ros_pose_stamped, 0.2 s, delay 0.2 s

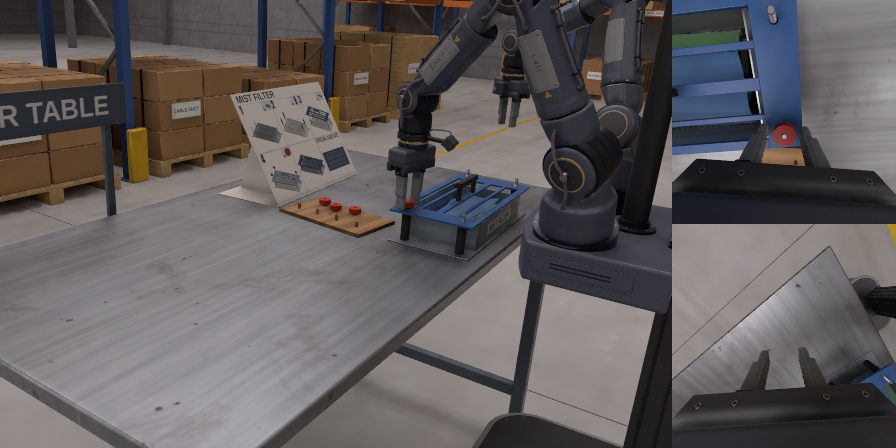R 390 -414 192, 0 0 -100, -82 57 0, 39. L 403 198 93, 1 -1 -100, 19 98 -1, 42. Base. Camera -144 1409 491, 49 -81 -33, -85 -53 5
right_pose: {position: {x: 0.3898, y: -0.4137, z: 0.1925}, orientation: {x: 0.463, y: -0.887, z: 0.001, w: 0.002}}
right_gripper: {position: 0.0387}
left_pose: {position: {x: 0.4027, y: 0.1985, z: 0.0928}, orientation: {x: 0.095, y: 0.996, z: -0.005, w: 0.003}}
left_gripper: {position: 0.0422}
base: {forward: 0.0000, left: 0.0000, turn_left: 0.000}

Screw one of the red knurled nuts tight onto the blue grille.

right_pose: {position: {x: 0.3898, y: -0.4136, z: 0.1926}, orientation: {x: 0.463, y: -0.887, z: 0.001, w: 0.002}}
left_pose: {position: {x: 0.4027, y: 0.1990, z: 0.0933}, orientation: {x: 0.095, y: 0.995, z: -0.005, w: 0.003}}
left_gripper: {position: 0.0336}
base: {forward: -0.0001, left: 0.0000, turn_left: 0.000}
